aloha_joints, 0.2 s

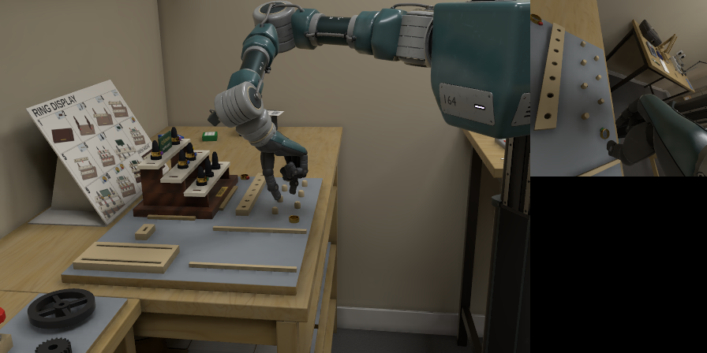R joints 99 56 -120 113 -68 96 28, 345 -231 87, -5 12 -99, -93 -38 0, 16, tips 15 25 124, 15 69 125, 7 43 74, -10 41 66, -21 39 60. Torso joints 743. Base. Camera 782 802 478, -34 -89 -30, -93 37 -4
[1.737, 0.969, -2.093, 1.974, -1.193, 1.671, 0.495, 0.17, 0.015, 0.025, 0.124, 0.015, 0.069, 0.125, 0.007, 0.043, 0.074, -0.010, 0.041, 0.066, -0.021, 0.039, 0.060, 0.743, 0.000, 0.000, 0.000]

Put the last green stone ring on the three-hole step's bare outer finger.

[1.659, 0.975, -2.083, 1.957, -1.210, 1.597, 0.548, 0.17, 0.015, 0.025, 0.124, 0.015, 0.068, 0.125, 0.006, 0.043, 0.074, -0.010, 0.041, 0.065, -0.021, 0.039, 0.060, 0.744, 0.000, 0.000, 0.000]
